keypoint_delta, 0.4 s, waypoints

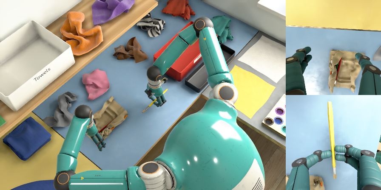R 3 1581 1056, 0 100 0, 72 0 -69, 6, tips 0 -12 129, 12 11 130, -12 11 130. L -298 1539 823, 0 100 1, -76 -1 65, 115, tips 0 67 146, 12 -65 147, -12 -65 147. Base. Camera 1614, -3 82 57, 100 4 0

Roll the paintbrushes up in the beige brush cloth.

R465479488505501497496501504t500501499i500498500m500497498 L499505495521499483480499518t500489499i500518499m500517499
